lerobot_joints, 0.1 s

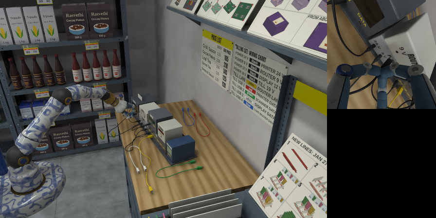R joints -20 45 18 73 -59 37 129, 719 282 957, 68 -1 -73, 36 -87 34, 1, tips 0 -9 133, 5 3 130, -8 6 133. Torso joints 478. Base. Camera 261 -1183 1790, 38 80 -46, 90 -43 -2
{"j1.pos": -19.7, "j2.pos": 44.9, "j3.pos": 17.7, "j4.pos": 73.1, "j5.pos": -59.0, "j6.pos": 37.4, "j7.pos": 129.4, "grip.pos": 1, "thumb_x.pos": 0.0, "thumb_y.pos": -9.2, "thumb_z.pos": 132.7, "index_x.pos": 5.2, "index_y.pos": 3.1, "index_z.pos": 130.3, "middle_x.pos": -7.9, "middle_y.pos": 6.4, "middle_z.pos": 133.3, "t1.pos": 477.7, "forward.pos": 0.0, "left.pos": 0.0, "turn_left.pos": 0.0}

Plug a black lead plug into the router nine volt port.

{"j1.pos": -19.6, "j2.pos": 46.9, "j3.pos": 18.3, "j4.pos": 69.4, "j5.pos": -57.7, "j6.pos": 39.4, "j7.pos": 127.6, "grip.pos": 0, "thumb_x.pos": 0.0, "thumb_y.pos": -1.6, "thumb_z.pos": 127.5, "index_x.pos": -0.8, "index_y.pos": -0.8, "index_z.pos": 126.2, "middle_x.pos": 1.2, "middle_y.pos": -0.5, "middle_z.pos": 125.1, "t1.pos": 477.7, "forward.pos": 0.0, "left.pos": 0.0, "turn_left.pos": 0.0}
